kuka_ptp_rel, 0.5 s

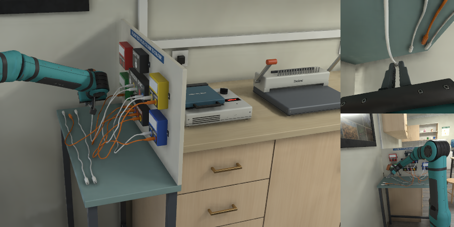R joints 0 1 112 56 56 -93, 719 152 64, 34 69 -64, -90 44 0, 10. Base. Camera -421 -1255 797, 71 58 -40, 65 -76 3

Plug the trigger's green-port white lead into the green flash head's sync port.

PTP_REL {A1 -2.75, A2 -3.34, A3 0.12, A4 -2.39, A5 -8.80, A6 12.83}
GRIP(0.0)
